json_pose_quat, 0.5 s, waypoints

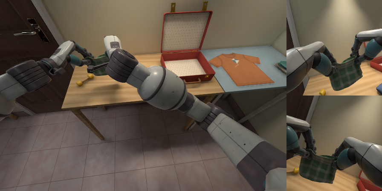R 730 98 242, 56 22 -80, 82 1 57, 0, tips 20 47 154, 31 65 156, 5 64 154. L 727 206 236, 49 -50 -72, -83 -1 -56, 0, tips 23 -44 153, 30 -64 155, 4 -59 154. Base. Head -6 54. Camera 210 -8 599, 59 -6 -81, -10 -99 0
{"right": {"position": [0.730, 0.098, 0.242], "rotation": [0.139, 0.644, 0.697, 0.284], "gripper": 0.000, "thumb": [0.020, 0.047, 0.154], "index": [0.031, 0.065, 0.156], "middle": [0.005, 0.064, 0.154]}, "left": {"position": [0.727, 0.206, 0.236], "rotation": [0.025, -0.604, 0.703, -0.376], "gripper": 0.000, "thumb": [0.023, -0.044, 0.153], "index": [0.030, -0.064, 0.155], "middle": [0.004, -0.059, 0.154]}, "base": [0.000, 0.000, 0.000], "head": [-0.104, 0.942]}

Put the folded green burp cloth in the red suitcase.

{"right": {"position": [0.730, 0.097, 0.242], "rotation": [0.141, 0.645, 0.696, 0.283], "thumb": [0.026, 0.086, 0.136], "index": [0.028, 0.039, 0.144], "middle": [0.007, 0.053, 0.148]}, "left": {"position": [0.727, 0.207, 0.235], "rotation": [0.026, -0.603, 0.703, -0.376], "thumb": [0.026, -0.080, 0.138], "index": [0.028, -0.038, 0.143], "middle": [0.007, -0.049, 0.148]}, "base": [0.001, -0.007, 0.000]}
